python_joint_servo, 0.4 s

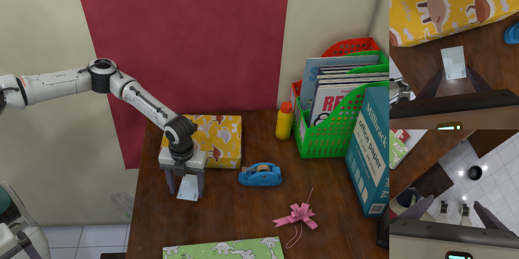R joints 95 2 -84 81 -86 97 -101, 437 54 185, 0 0 -100, 0 -100 0, 128. L joints 41 77 -50 80 82 -81 -58, 409 564 12, 0 0 -100, 84 54 0, 79. Torso joints 331. Camera 967 124 920, -55 49 -68, 70 71 -6
right.servo_j([1.666, 0.042, -1.472, 1.406, -1.493, 1.687, -1.769])
right.gripper.move(0.128)
left.servo_j([0.717, 1.350, -0.865, 1.388, 1.429, -1.409, -1.014])
left.gripper.move(0.079)
torso.move(0.331)

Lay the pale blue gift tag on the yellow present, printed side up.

right.servo_j([1.666, 0.040, -1.472, 1.404, -1.493, 1.688, -1.770])
left.servo_j([0.719, 1.345, -0.866, 1.383, 1.427, -1.411, -1.015])
left.gripper.move(0.061)
